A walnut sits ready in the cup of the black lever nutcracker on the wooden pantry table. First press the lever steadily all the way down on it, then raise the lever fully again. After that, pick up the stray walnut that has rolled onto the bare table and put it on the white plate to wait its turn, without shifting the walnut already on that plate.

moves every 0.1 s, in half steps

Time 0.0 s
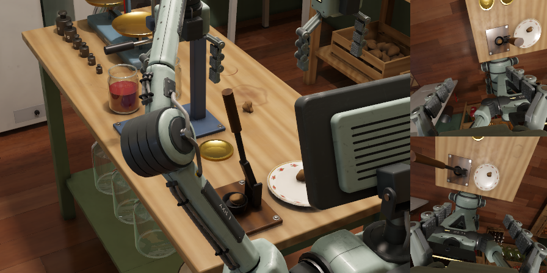C533 R563651548500600500588500547116e638625528 L492651521500600500588500547116e486630446

L500500500500500500460
L509502507502494502460
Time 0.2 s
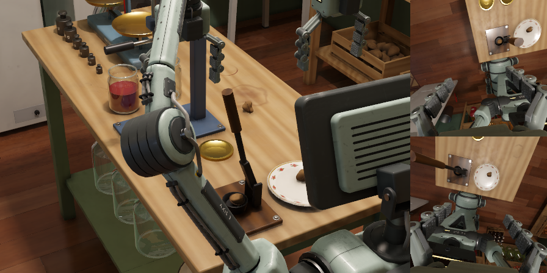C533 R563651548500600500588500547116e638625528 L493651521500600500588500548116e486630446

L521508516506486504460e496504504
L532510524510478503500e490506507
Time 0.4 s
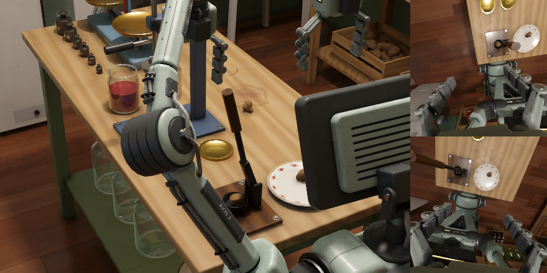C533 R563651548500600500588500547116e638625528 L496652524498600503584500554103e486630447

L534512528512472505460e494504504
L536512529514470505469e498500504
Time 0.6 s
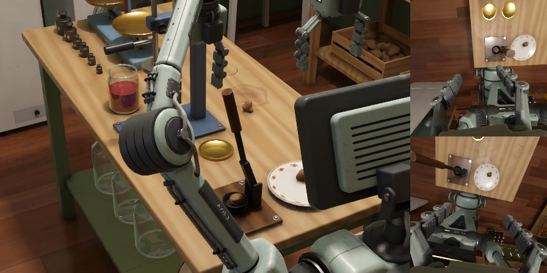C533 R563651548500600500588500547116e638625528 L499654527495600508577499563075e486630447

L538512531516470505500e500500506
L536512529516468505500e508496505
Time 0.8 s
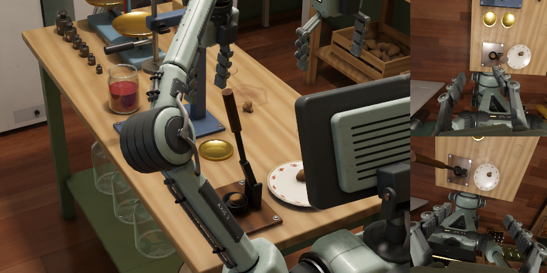C533 R563651548500600500588500547116e638624528 L504655530492599513569496572066e486630448

L538512529514468505500e515492507
L536512529515470507500e513492511
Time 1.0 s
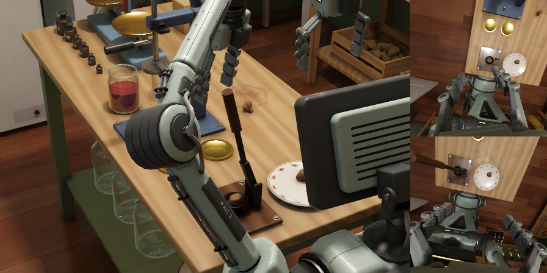C533 R563651548500600500588500547116e638625528 L508656533487598517560494580066e488629449

L534514530515470507500e509496515
L532520530516468505500e507498518
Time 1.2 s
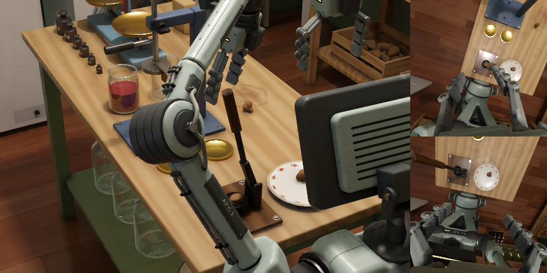C533 R563651548500600500588500547116e638624528 L512658537482596521550491586066e489629451

L528524530516468505500e505500520
L522530530514470505500e504502524
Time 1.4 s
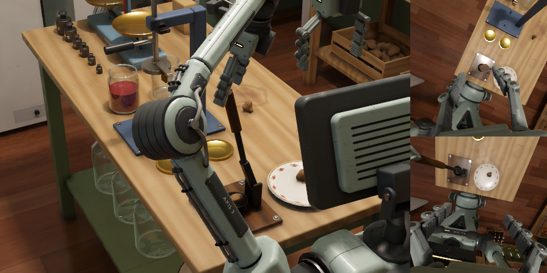C533 R563651548500600500588500547116e638625528 L515661540477594524540486591066e490629453

L516536529514470505500e507500520
L508542525512476505500e499504518
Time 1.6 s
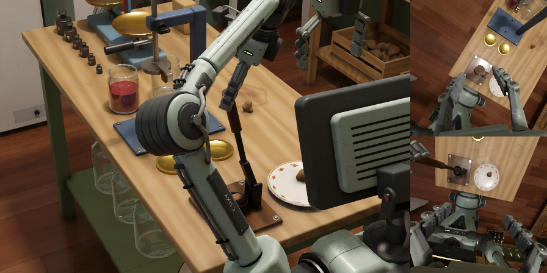C533 R563651548500600500588500547116e638625528 L516665543473593526530482594066e491629455

L497546520506488504500e482514521
L491540515502496500500e477518518
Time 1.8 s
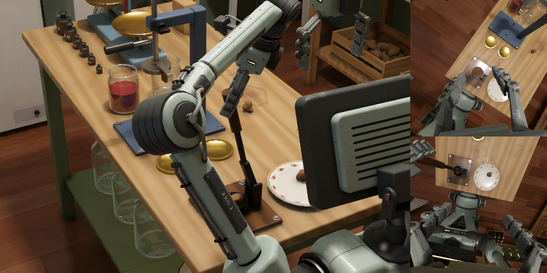C533 R563651548500600500588500547116e638625528 L516671545471592527527481595066e489630458

L491530509
L496516504
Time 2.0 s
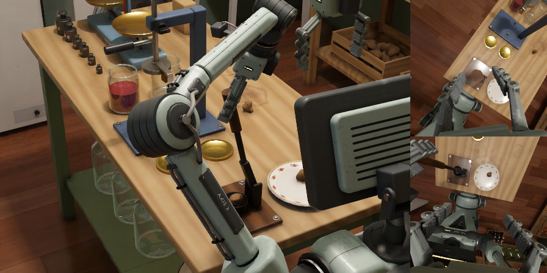C533 R563651548500600500588500547116e638625528 L515673546471592527526481595066e487631459

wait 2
L500500500500500500460
L500500500500500500460
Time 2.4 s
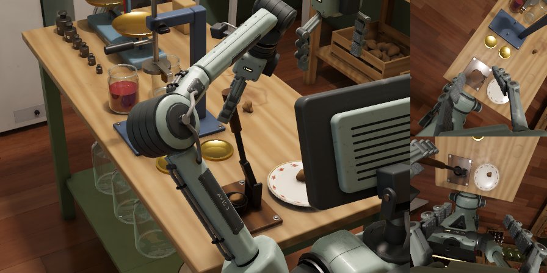C533 R563651548500600500588500547116e638625528 L515674546471592527526481595066e487632459

L500500500500500500460
hold
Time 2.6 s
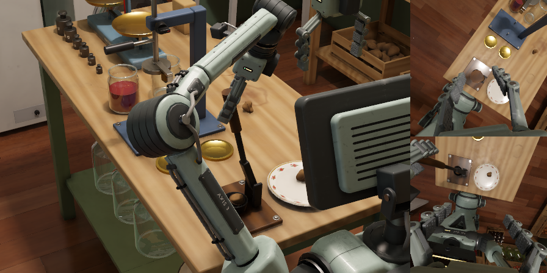C533 R563651548500600500588500547116e638625528 L515674546471592527526481595062e487632459

hold
L500500500500500500460
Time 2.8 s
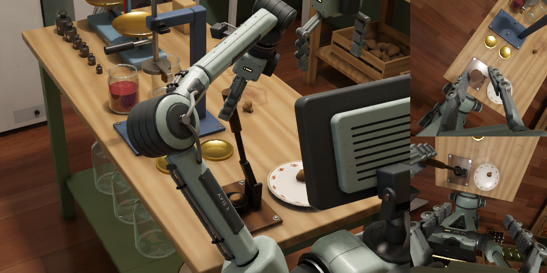C533 R563651548500600500588500547116e638625528 L515674546471592527526481595039e487632459

L500500500500500500460
L500500500500500500468
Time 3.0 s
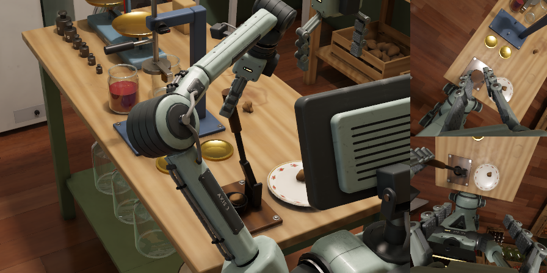C533 R563651548500600500588500547116e638625528 L515674546471592526526481595023e487632459

hold
hold
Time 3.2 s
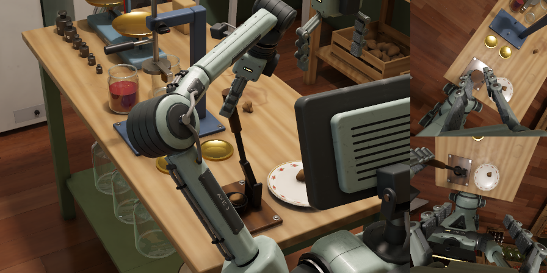C533 R563651548500600500588500547116e638625528 L515674546471592526526481595023e487632459

hold
L494502498504500496500
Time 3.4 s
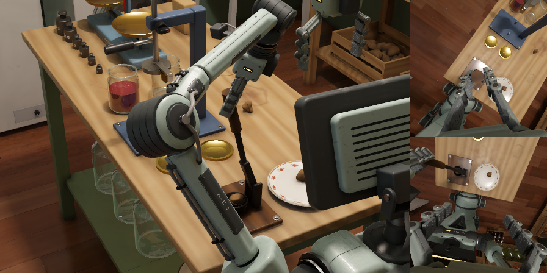C533 R563651548500600500588500547116e638625528 L515674546471592526526481595023e487632459

L483506493505500492500
L471512486509500485500
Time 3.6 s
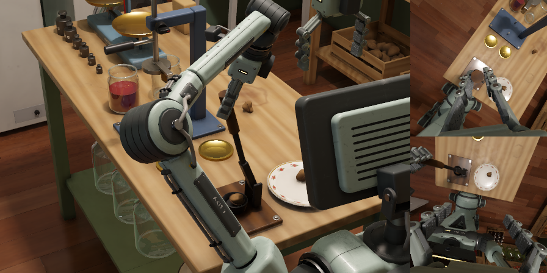C533 R563651548500600500588500547116e638625528 L512675545475592528525478594023e484633457

L460518479512500479500
L452524475516500475500
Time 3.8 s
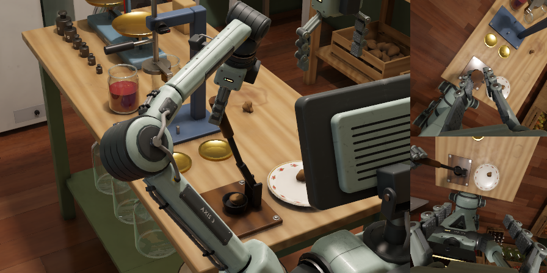C533 R563651548500600500588500547116e638625528 L509676543481593532524473593023e478637452

L448530474516500471500
L446538472518500469500e428574425
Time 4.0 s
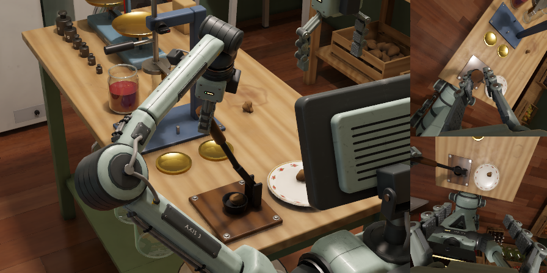C533 R563651548500600500588500547116e638625528 L502680539493592539520463591023e469644445

L446544472518498469500
L450548474518498469500
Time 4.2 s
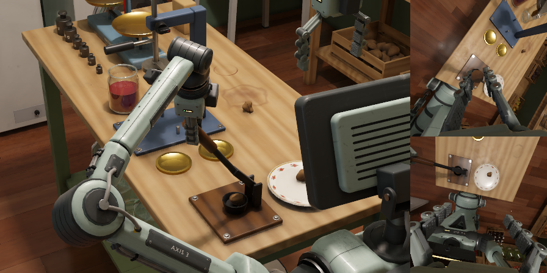C533 R563651548500600500588500547116e638624528 L496685536505589545515455588023e461654436

L452552475518498469500
L456556477518498469500
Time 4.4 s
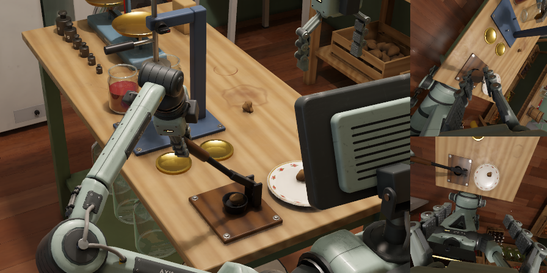C533 R563651548500600500588500547116e638625528 L490691533516585551510448585023e455665428

L458560479518498467500
L462562481516496467500
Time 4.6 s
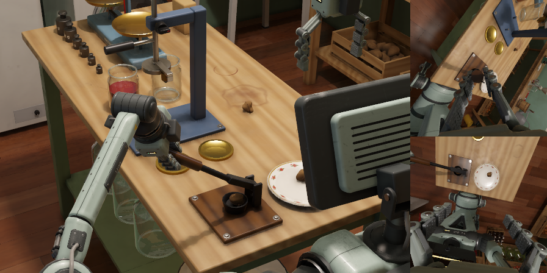C533 R563651548500600500588500547116e638625528 L486698530526579556503441581023e452678421

L467564482516496467500
L471568486516498467500
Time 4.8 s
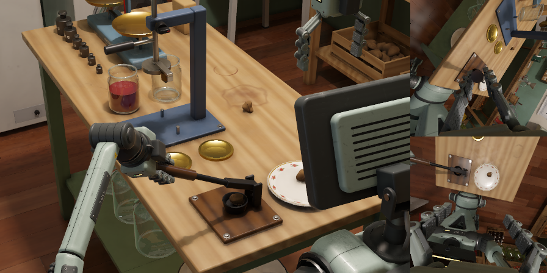C533 R563651548500600500588500547116e638625528 L482705528535571561495436577023e451689414

L475570488516498467500
L481570491516498469500
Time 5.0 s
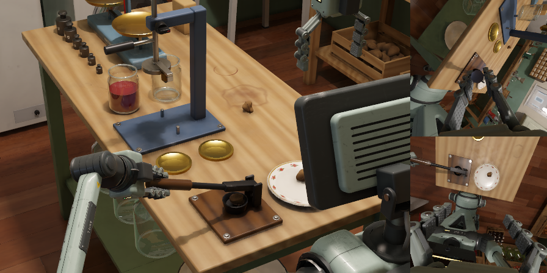C533 R563651548500600500588500547116e638625528 L479712527543562565487432573023e452698407

L485568493514498469500
L490564497512496471500
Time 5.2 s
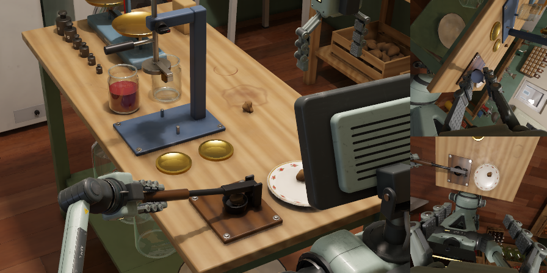C533 R563651548500600500588500547116e638625528 L477720526550553569480430568023e455705402

L494560498512496473500
L498554500510498475500
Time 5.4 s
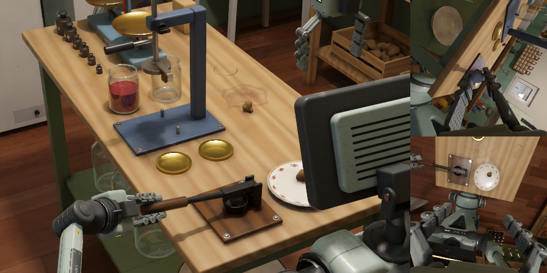C533 R563651548500600500588500547116e638625528 L476725525553547571475429566023e456708399

L502550502510498477500
L502544502509498481500
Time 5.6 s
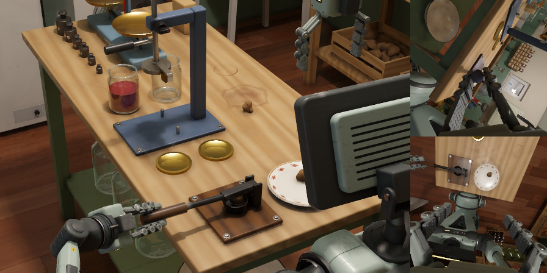C533 R563651548500600500588500547116e638625528 L476730525557539573469429563023e457710397

L504538504507498483500e502498494
L504532504505498486500e498490500
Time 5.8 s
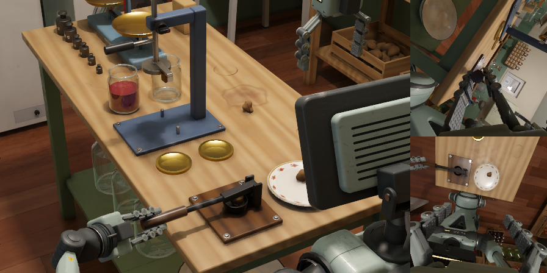C533 R563651548500600500588500547116e638624528 L476734525559533574465428560023e458710397

L506536504505498484500e498492500
L506536504503496484500
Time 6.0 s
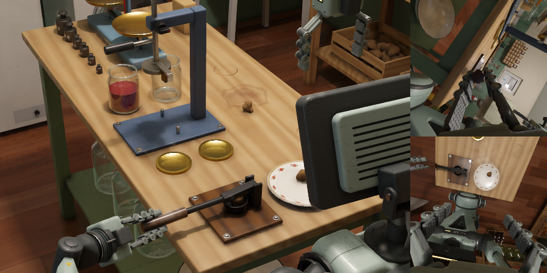C533 R563651548500600500588500547116e638624528 L476736525560529574463427558024e457709397

L506536504501496486500
L506530504499496488500
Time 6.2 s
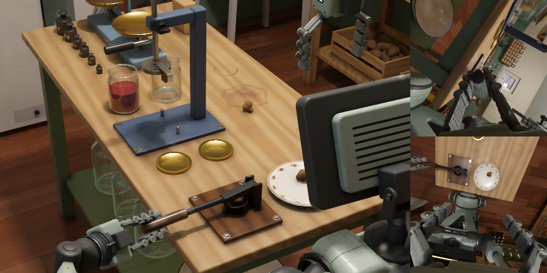C533 R563651548499600500588500547116e638624528 L476736525561527575462427557024e457708398

L506530504
hold
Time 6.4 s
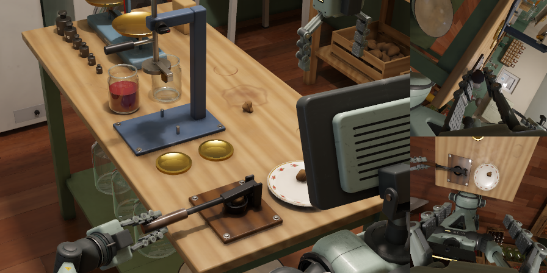C533 R563651548499600500588500547116e638624528 L476736525560527575461427557024e457708397

hold
hold
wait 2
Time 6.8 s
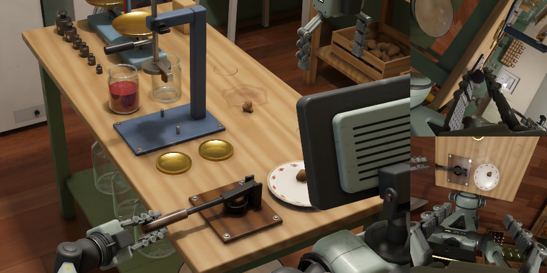C533 R563651548499600500588500547116e638625528 L476736525560527575461428557024e457709397

hold
hold
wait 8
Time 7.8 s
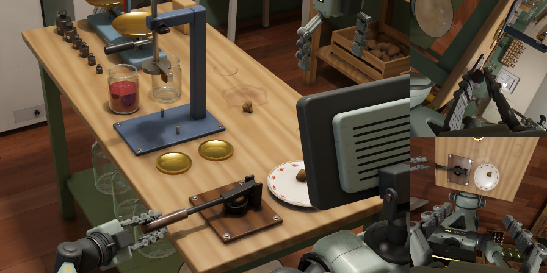C533 R563651548499600500588500547116e638625528 L476736525560527575461428557024e457709397

L504512504494498498500
L504492502488498507500
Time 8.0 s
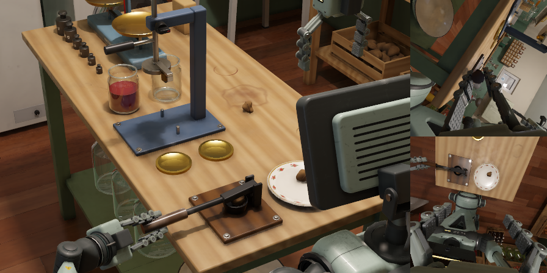C533 R563651548500600500588500547116e638625528 L476736525560528575462428558024e457709397

L504464502485498517500
L504444502484498525500
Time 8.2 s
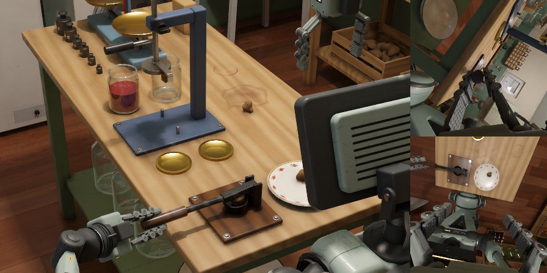C533 R563651548500600500588500547116e638625528 L476732525558536573466429562023e457708397

L508430505484498529500
L513422507484500531500
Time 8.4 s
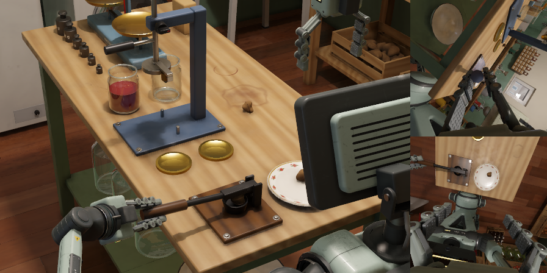C533 R563651548500600500588500547116e638625528 L476725525552548571473431567023e457707399

L517420511486502531500
L521424512486502531500
